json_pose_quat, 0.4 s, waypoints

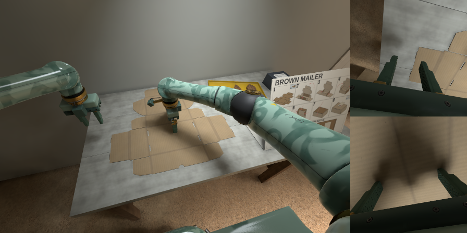R 588 -115 16, 0 -6 -100, 100 -2 0, 110. L 581 212 119, 0 1 -100, -1 -100 -1, 44. Base. Head -14 49. Camera 157 -20 552, 64 -16 -75, -24 -97 0
{"right": {"position": [0.588, -0.115, 0.016], "rotation": [0.021, 0.714, 0.700, -0.021], "gripper": 0.110}, "left": {"position": [0.581, 0.212, 0.119], "rotation": [0.003, -1.000, 0.006, 0.001], "gripper": 0.044}, "base": [0.000, 0.000, 0.000], "head": [-0.247, 0.848]}

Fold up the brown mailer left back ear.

{"right": {"position": [0.588, -0.082, 0.013], "rotation": [0.021, 0.715, 0.698, -0.017]}, "left": {"position": [0.582, 0.213, 0.118]}}
